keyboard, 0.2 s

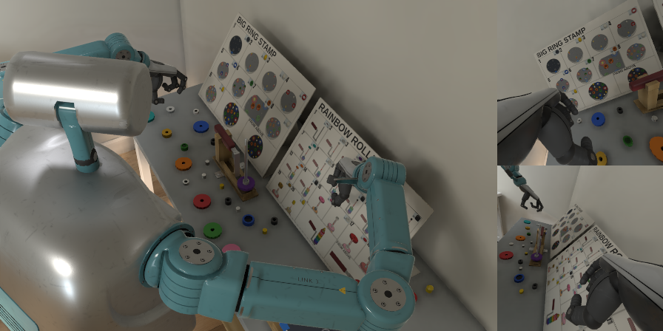R 202 977 853, -31 95 4, 11 -1 99, 12, tips 17 28 106, 17 67 107, 6 43 74. L -212 1036 1257, 15 97 -18, -71 -1 -71, 31, tips 15 -16 107, 16 -79 109, 6 -43 74. Base. Camera 1975, 1 72 69, 100 -1 0

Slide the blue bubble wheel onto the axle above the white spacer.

R> d6 r4 s7 L> d30 f36 w14 k1 e1 l1
